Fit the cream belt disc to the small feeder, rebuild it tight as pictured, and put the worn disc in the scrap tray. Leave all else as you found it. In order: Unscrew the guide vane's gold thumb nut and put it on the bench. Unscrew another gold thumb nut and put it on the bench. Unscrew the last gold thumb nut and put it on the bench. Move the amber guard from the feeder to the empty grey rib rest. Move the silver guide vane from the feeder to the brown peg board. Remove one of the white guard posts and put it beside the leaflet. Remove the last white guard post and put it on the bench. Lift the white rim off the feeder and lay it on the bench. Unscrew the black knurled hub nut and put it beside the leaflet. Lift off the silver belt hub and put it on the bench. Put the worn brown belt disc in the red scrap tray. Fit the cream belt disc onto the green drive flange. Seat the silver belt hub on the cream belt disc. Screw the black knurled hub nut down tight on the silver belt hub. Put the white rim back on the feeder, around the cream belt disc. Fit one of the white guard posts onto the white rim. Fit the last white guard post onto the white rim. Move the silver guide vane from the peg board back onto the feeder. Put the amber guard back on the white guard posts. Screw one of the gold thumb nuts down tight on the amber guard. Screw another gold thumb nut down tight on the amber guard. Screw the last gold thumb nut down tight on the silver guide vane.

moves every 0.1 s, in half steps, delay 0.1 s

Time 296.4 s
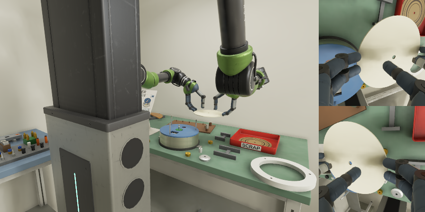C511 R573551490466590527571543445034t500474645i512525647m488526647e551504397 L548551509534590474572457445034t500526646i512475647m488476647e464504465

B461546501
Rm500488497 Li500511497m500504499 B466542501
B471535500
Ri500495498 B477528500
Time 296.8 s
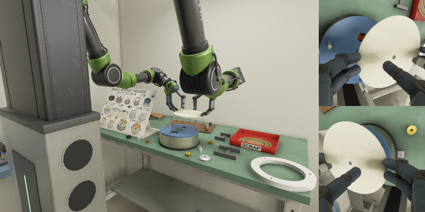C511 R547551489466590527572543445034t500474645i512525647m488526647e526504397 L522551509534590474571457445034t500526646i512475647m488476647e438504464

B484519500
Rm500488496 B492509500
hold
Ri500496499m500488497 L511500493
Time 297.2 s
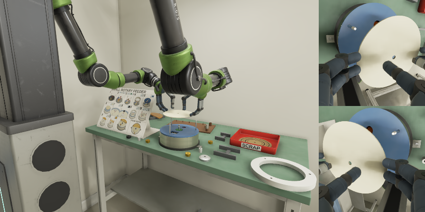C511 R535551489466590526572543445033t500474645i512524646m488525647e515504396 L511551508535590474571457445034t500526646i512475647m488475647e427504464

Rm500488497
hold
hold
Ri500497500
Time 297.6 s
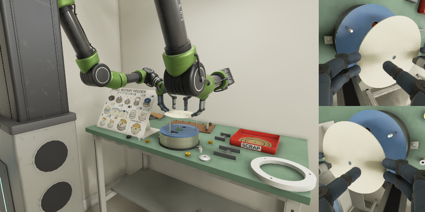C511 R538551489466590527571543445033t500474645i512524646m488525646e515504396 L513551508534591474572458445034t500526646i512475647m488475647e427504464

Li500512497
hold
hold
hold
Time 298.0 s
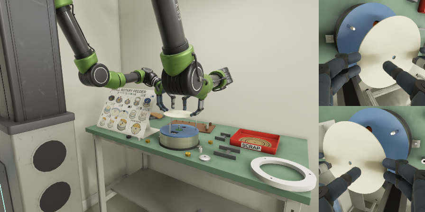C511 R536551489466590527572543445034t500474645i512525646m488525646e515504396 L511551508534590474572457445034t500526646i512475647m488475647e427504463

Rm500487497
hold
R493500502 L500500494
R495502503 L502504494m500503500
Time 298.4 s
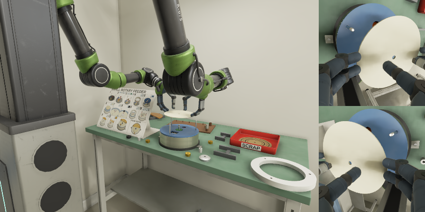C511 R537551489466590527571543445034t500474645i512525647m488525647e515504396 L512551508534590474572457445034t500526646i512475647m488475647e427504463

R497506503501498502500 L503508497
R499510504 L505510497
R499514504 L505512497
R499516504 L505514497499498498500
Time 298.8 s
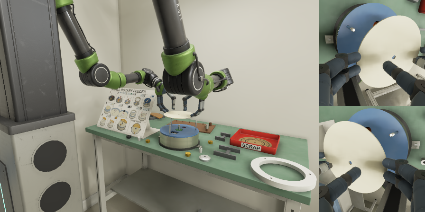C511 R537552489465590526572544445034t500474645i512525647m488525647e515504397 L512552508534590474572457445034t500526646i512475647m488475647e427504464

R497518503 L503518497
R495522503 L502522494m500503499
R495526503 L502526494i500513497
R496530501 L502530494
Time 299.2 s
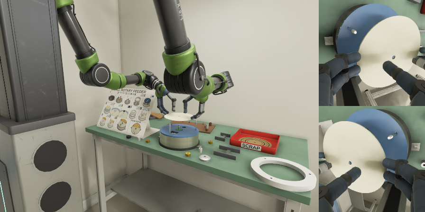C511 R537555489465590526572544446033t500474645i512525647m488525647e516503397 L512555509535590474572457446034t500526646i512475647m488475647e427503464

R496532501m500486496 L504532495
R496532501 L504532495m500504499
R496528501 L504528495
R496522501i500497499 L502524494
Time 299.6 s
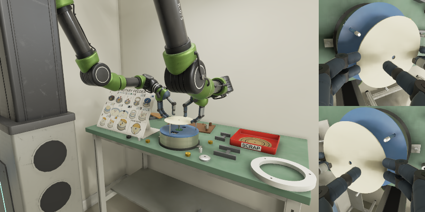C511 R537561489465590526572544446033t500474645i512525647m488525647e517503398 L512560509535590474572457446034t500526646i512475647m488475647e428503465

R494516500 L502516494
hold
hold
hold
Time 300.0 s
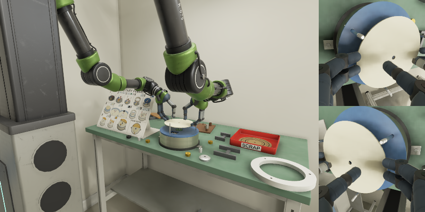C511 R537564489465590526572544446033t500474645i512524646m488525647e517502398 L512564509535590474572457446034t500526646i512475647m488475647e428503465

R495500503i500498500 L502500494
L502502494
R495502503 L502504494
R496504501 L504504495i500514496
R498504501 L504504495
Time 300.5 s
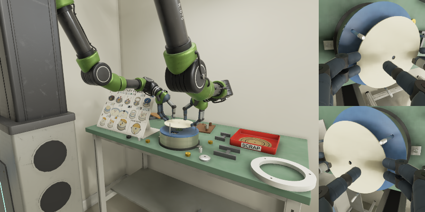C511 R537564489465590526572544446033t500474645i512525647m488525647e517502399 L512564509535590474572457446034t500526646i512475647m488475647e429503465

R498504501 L504504493
R497504503 L502506492m500504499
R495506503 L502506494
R495508503 L502508494
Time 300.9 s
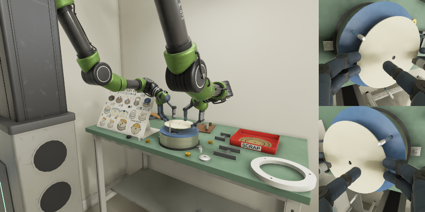C511 R538565489465590526572544446033t500474645i512525647m488525647e517502399 L513565509535590474572457446034t500526646i512475647m488475647e429502466

R493510502 L502510494
R494508500 L502510494m500503499
R494508500 L502508494
Ri500499499
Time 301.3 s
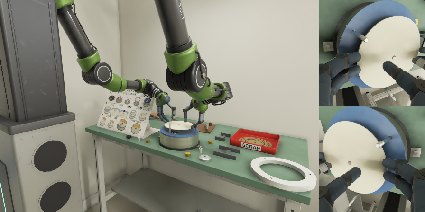C511 R538567489465590526572544446033t500474645i512525647m488525647e518502399 L512567509535590474572457446034t500526646i512475647m488475647e429502466

hold
Li500514496
hold
Ri500499500
hold
L502500492
R495502503 L502502492
R495504503 L502506492
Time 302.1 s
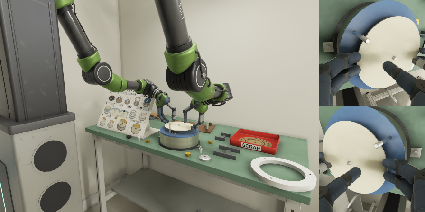C511 R537568489465590526572544446033t500474645i512525646m488525647e518502400 L513568509535590474572457446034t500526646i512475647m488476646e429502466

R496508501 L502508494
R494510500i500499500 L504510495
R494512500 L504510495
R496512501 L502512494m500502500
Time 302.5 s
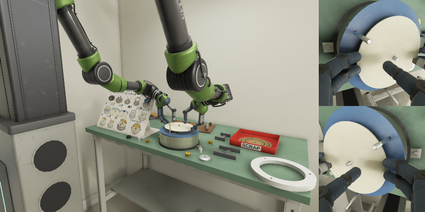C511 R538569489465590526572544446034t500474645i512525646m488525647e518502400 L513569509535590474572457446033t500526646i512475647m488476646e429502467

R495510503m500485496 L502512494
R495510503 L502510494
R495508503 L502508494
L502506494
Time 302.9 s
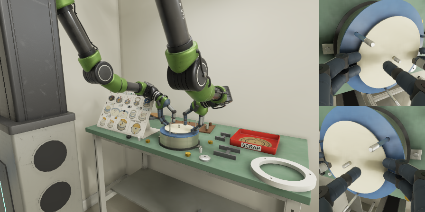C511 R538571489465590526572544446034t500474645i512525646m488525647e519501401 L513571509535590474572457446034t500526646i512475647m488475647e430501467

hold
hold
R496498501i500499501
L502498492
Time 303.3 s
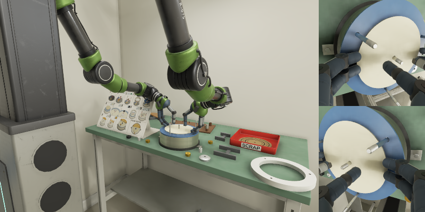C511 R537572489465590526572544446034t500474645i512525646m488525647e519501401 L513572509535590474572457446034t500526646i512475647m488475647e430501468

Lm500502500
hold
Rt500498500i500501499m500487496 Lt500502500i500512496m500499500
R496498499 L499498496i500511496
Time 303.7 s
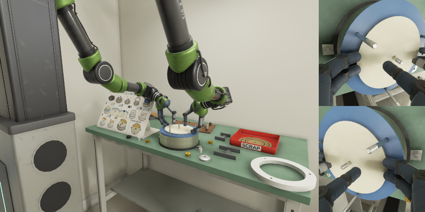C511 R538572489465590526572544446034t500474645i512525647m488525647e519501401 L513572509535590474572457446034t500526646i512475647m488475647e430501467

R499498498 L497498497
R501498496i500501500m500488496 L494498500i500511496m500499500
R504496493i500501500 L491498502i500510497m500498500
R506496493m500491497 L491498503
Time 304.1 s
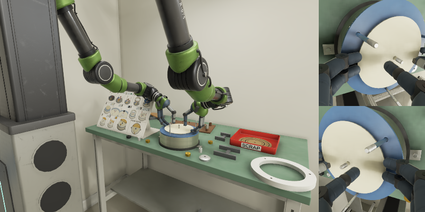C511 R538572489465590526572544446035t500472645i512526646m488522645e519501401 L512572509535590474572457446035t500528646i512477645m488474647e430501468

R509496492500500500500m500494498 L491498503i500506499m500499500
R507498492m500497499 L491498503i500503499
R507498492m500501501 L491498503i500499501
Rm500508503 Li500493502
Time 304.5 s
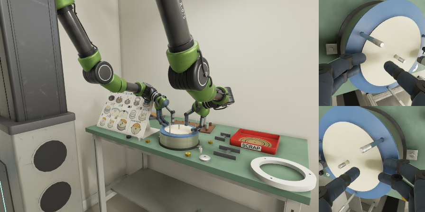C511 R539572488465590526572544446032t500472645i512526647m488516643e520501401 L511572510535590474572456446033t500528646i512483644m488473647e430501468

Rm500510503 Li500491503
hold
hold
Li500498500
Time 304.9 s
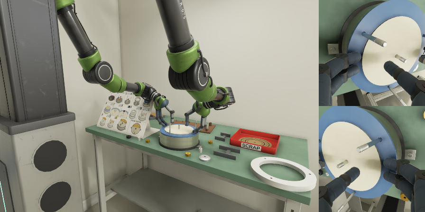C511 R540572488465590526572544446037t500472645i512526647m488526647e520501400 L510572510535590474572456446037t500528646i512474647m488473647e429501468

hold
hold
hold
R499498498 L501498496
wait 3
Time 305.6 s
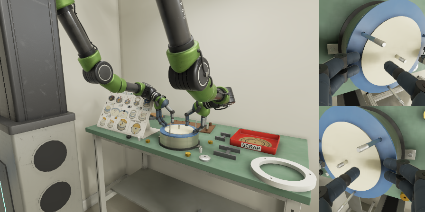C511 R540572488465590526572544446037t500472645i512526647m488526647e520501400 L511572510535590474572456446038t500528646i512473647m488473647e429501468

hold
R499480498t500491500i500509500m500509500 L498478499
R499460498t500488500i500512500m500512500 L496456499
R500444494 L492436500
R501444484499502498500 L480428502501496502500
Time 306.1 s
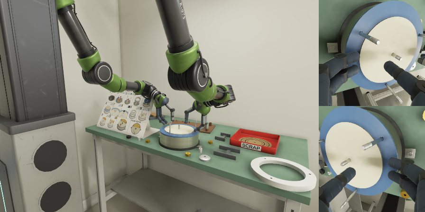C511 R540568488465590526572544446054t500464645i512535647m488535647e519501399 L510568510535590474572456446038t500528646i512473647m488473647e429502467

R504470459492508491500 L455432512505476510500
R508504431485516481500 L425440519509452517500
R512536403476522474500 L396442527512430524500
R515552386474526469500 L376438532510418528500
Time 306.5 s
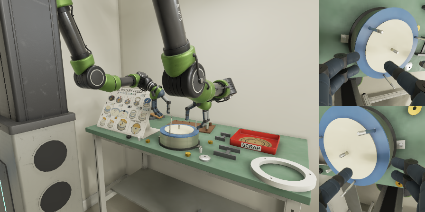C511 R541565481472593523571536440060t500461645i512538646m488538647e515505393 L502557513533593482582463457038t500528646i512473647m488473647e422506460

R518560378469526470500 L366434537509412532500
R520564379467528469500 L363434540504410535500
R519562389467526471500 L366434543500410535500
R517560403470524474500 L370438544496412534500
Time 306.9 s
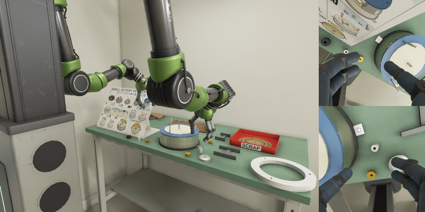C511 R545575460492599509565513425060t500461645i512538646m488538647e504510380 L480547519519598500598481502038t500528646i512473647m488473647e411511446

R512558431478516483500 L384444540495422532500
R507556456 L401454531493434525500
R502540478 L435470520495458517500
L468484509497478510500
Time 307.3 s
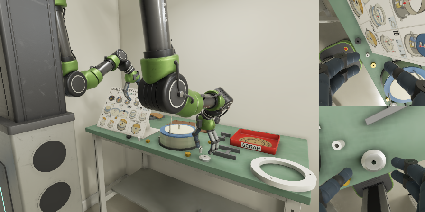C511 R547585449501600498558498419060t500461645i512538646m488538647e499511374 L461538526503600501590497544038t500528646i512473647m488473647e408511443

L489494503
R499500498
hold
hold
R498512499
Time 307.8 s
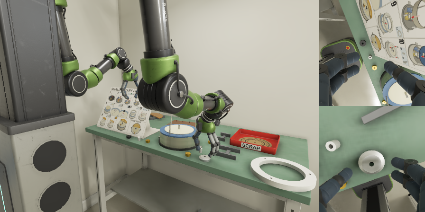C511 R548586448501600498558497419060t500461645i512538646m488538647e499511374 L458537526500600500587500550038t500528646i512473647m488473647e409511444

R500526500
R500536500
R500538500
R499528498
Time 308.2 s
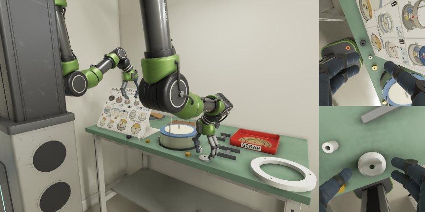C511 R548590448501600498558497419060t500461645i512538646m488538647e500511375 L458537526500600500587500550038t500528646i512473647m488473647e409511444

hold
hold
hold
hold
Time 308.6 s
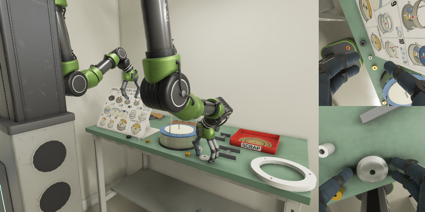C511 R548593448501600498558497419060t500461645i512538646m488538647e500511375 L458537526500600500587500549038t500528646i512473647m488473647e409511444

Rt500504500i500496500m500496500
Rt500505500i500495500m500495500
Ri500495500m500495500
Rt500505500i500495500m500495500
Rt500505500i500495500m500495500
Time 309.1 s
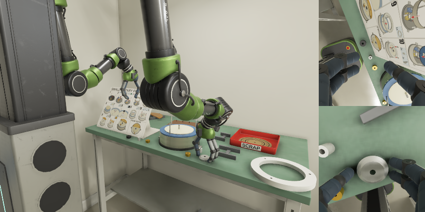C511 R548593448501600498558498419054t500463645i512534647m488534647e500511375 L458537526500600500587500549038t500528646i512473647m488473647e409511444

Rt500505500i500495500m500495500
Rt500505500i500495500m500495500
Rt500505500i500495500m500495500
Rt500501500i500499500m500499500
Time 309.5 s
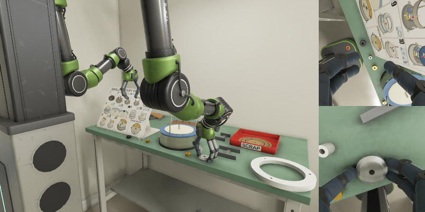C511 R548593448501600498558498419044t500467645i512529647m488528647e500511375 L458537526500600500587500549038t500528646i512473647m488473647e409511444

Rt500505499i500497499m500497499
Rt500509498i500494498m500494498
Rt500511498i500493498m500493498
R499496498i500492498m500493498
R499476498
R498450501
R493420517
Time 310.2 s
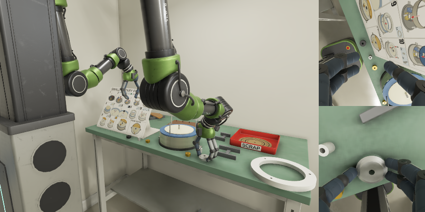C511 R548592448501600498558497419042t500469645i512528646m488528646e500511375 L458537527500600500587500549038t500528646i512473647m488473647e409511444

R483404535
R469408568500488500500
R454422599500478500500
R444438623500470500500
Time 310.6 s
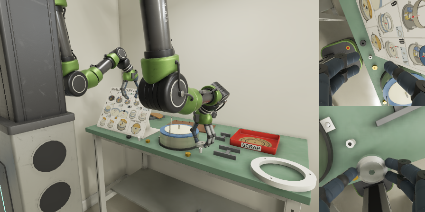C511 R544577455502600498561497421042t500469645i512528646m488528646e499511375 L458537526500600500587500549038t500528646i512473647m488473647e409511444

R439448634500470500500
R438454638502472501500
R436456635502472501500
R438456630502472501500
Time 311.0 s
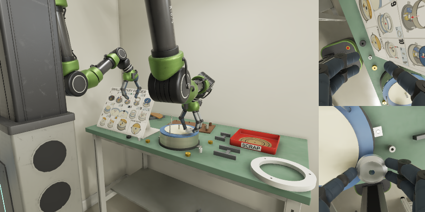C511 R535569478502600498573497432042t500469645i512528646m488528646e504508389 L458537527500600500587500549038t500528646i512473647m488473647e409511444

R444460619502474501500
R457480589501482502500
R473502557501488502500
R486518525
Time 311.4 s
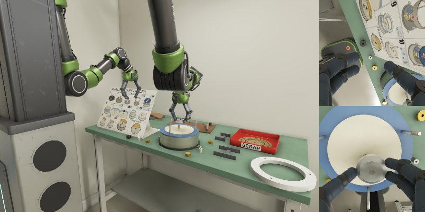C511 R526564497502600498582497443042t500469645i512528646m488528646e507502406 L458537527500600500587500549038t500528646i512473647m488473647e409511444

R493520508
R498514499
hold
hold
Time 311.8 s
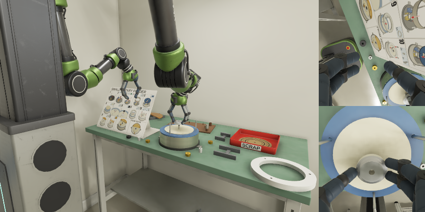C511 R524567499502600499583498444042t500469645i512528646m488528646e508500409 L458537527500600500587500549038t500528646i512473647m488473647e409511444

hold
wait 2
R501498496
hold
hold
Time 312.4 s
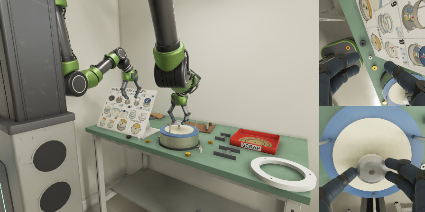C511 R525567499502600499583498444042t500469645i512528646m488528646e508500409 L458537527500600500587500549038t500528646i512473647m488473647e409511444

hold
R501502496
R502506494
R502510494
R501510496
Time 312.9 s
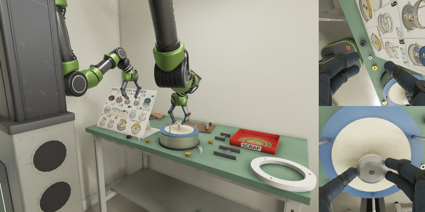C511 R525568499502600499583498444042t500469645i512528646m488528646e508500409 L458537527500600500587500549038t500528646i512473647m488473647e409511444

R501508498
hold
hold
R499498498
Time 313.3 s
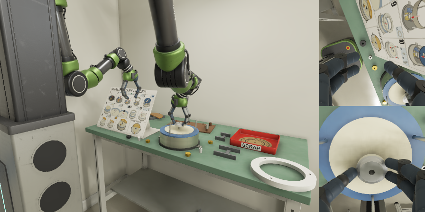C511 R525569499502600499583498444042t500469645i512528646m488528646e508500409 L458537527500600500587500549038t500528646i512473647m488473647e409511444

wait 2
R499508498
R499516498
R501522498
R501522498
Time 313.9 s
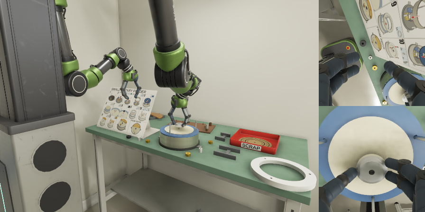C511 R525571499502600499583498444042t500469645i512528646m488528646e508500410 L458537527500600500587500549038t500528646i512473647m488473647e409511444

R501518498
R501514498
hold
hold
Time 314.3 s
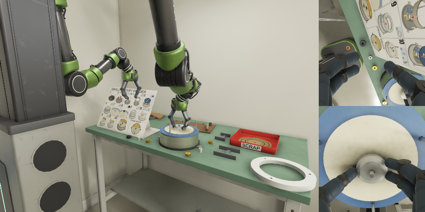C511 R525574499502600499583498444042t500469645i512528646m488528646e508499410 L458537527500600500587500549038t500528646i512473647m488473647e409511444

hold
Rt500507498i500494499m500495499 L497526491500510500500t500499500
Rt500503500i500498500m500498500 L494558484499520502500t500496499i500503500m500503500
Rt500499500i500501500m500501500 L491598474499534504500t500498500i500502500m500502500
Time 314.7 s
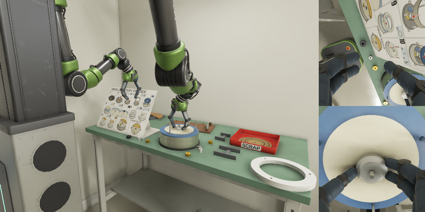C511 R525575499502600499583498444043t500468645i512528646m488528646e508499411 L458539526500600500588500547037t500527646i512473647m488473647e409511444

R499494498t500498500i500502500m500502500 L488620469499542504500t500496499i500503499m500503499
R499478498t500497500i500503500m500503500 L486638464499548504500t500501500i500501500m500501500
R501458496t500496500i500504500m500504500 L486644462499550504500t500501500
R507440492t500489500i500513500m500513500 L486640462499550502500m500499500
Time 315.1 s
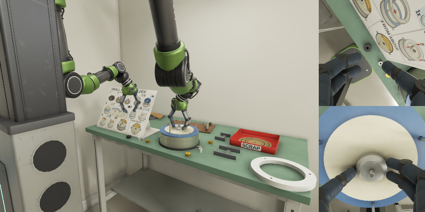C511 R525573499502600499583498444048t500465645i512531647m488530646e508499410 L456559521497600499597503525032t500525645i512476646m488476646e406512439

R520436481t500481500i500520500m500521500 L488632465501548502500
R552452457t500478500i500524500m500524500 L489610474501534502500
R588474430t500485500 L493588481501520502500
R616492412 L497552491500508500500
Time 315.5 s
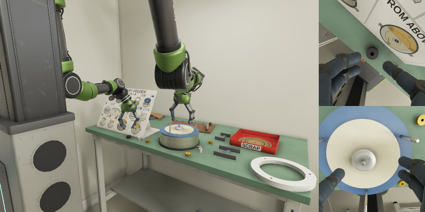C511 R530564495502600499583498444091t500445646i512553647m488552647e508501407 L454581516495600500600505500034t500526645i512476647m488475646e405512437

R627498402m500504500
R630500399 L501506498
R630500399500500500500m500501500
R628502401
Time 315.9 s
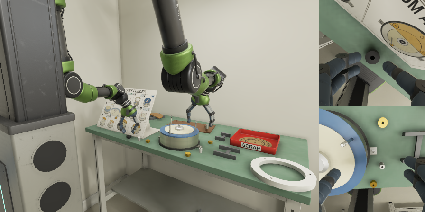C511 R551563479501600500583499444100t500441646i512558647m488558647e514503400 L454586516495600500600505498034t500526645i512476647m488475646e406512438

R623502403499500502500
R611500414
R593498428500500500500
R560498453
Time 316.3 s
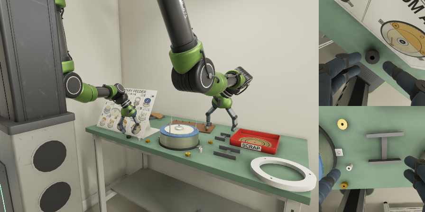C511 R572564464500600500583500444100t500441646i512558647m488558647e522502396 L454586516495600500600505498034t500526645i512476647m488475646e406512438

hold
hold
hold
hold
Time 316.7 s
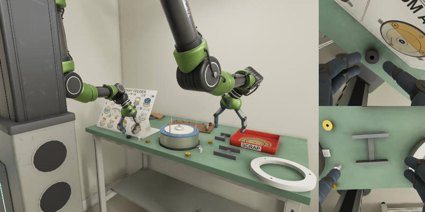C511 R577564460500600500583500444100t500441646i512558647m488558647e526501395 L454586516495600500600505498034t500526645i512476647m488475646e406512438

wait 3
R498498499
hold
hold
L498512499
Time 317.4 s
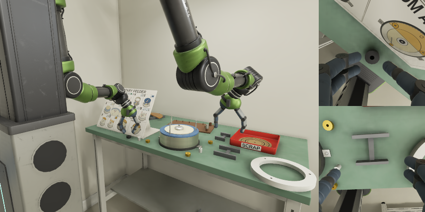C511 R577564460501600500583499444100t500441646i512558647m488558647e525501395 L454586516495600500600505498034t500526645i512476647m488475646e406512438

L500524500
L500536500
L500538500
L498528499
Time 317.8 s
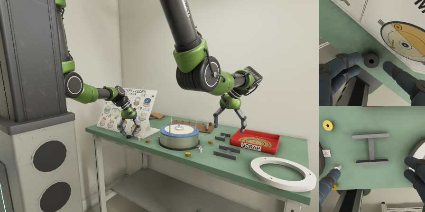C511 R577564460501600500583499444100t500441646i512558647m488558647e525501395 L454590516495600500600505498034t500526645i512476647m488475646e406512439

hold
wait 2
Lt500496500i500504500m500503500
Li500505500m500504500
Lt500495500i500505500
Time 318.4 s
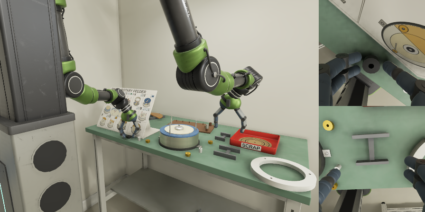C511 R577564460501600500583499444100t500441646i512558647m488558647e525501395 L454593516495600500600505498032t500525645i512476647m488475646e406512440

Lt500495500i500505500m500504500
Lt500495500i500505500m500504500
Lt500495500i500505500m500504500
Lt500499500i500501500m500499500
